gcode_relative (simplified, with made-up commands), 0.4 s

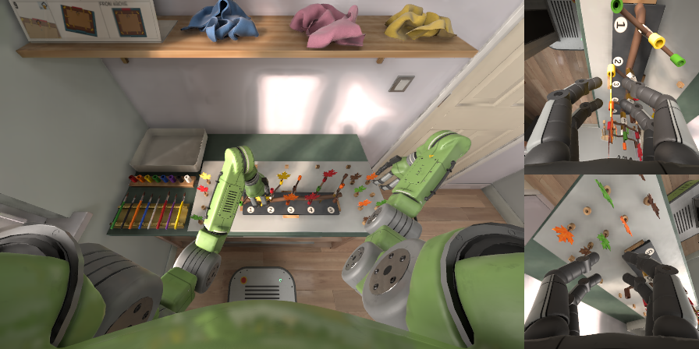R 488 -505 1024, 13 17 -98, -81 59 0, 34, tips 19 -25 146, 18 25 147, -18 25 146, -18 -25 146. L 407 -6 1019, 0 -28 -96, 100 0 0, 27, tips 19 21 146, 18 -21 146, -18 -21 146, -18 21 147. Base. Head 0 57. Camera 103 -2 1660, 54 0 -84, 0 -100 0

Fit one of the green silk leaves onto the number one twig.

T1 G91 G1 X0.0 Y0.0 Z0.0 A0.0 B0.0 C0.0 S33.8
T2 G91 G1 X0.4 Y1.0 Z22.8 A0.0 B0.0 C0.0 S27.6
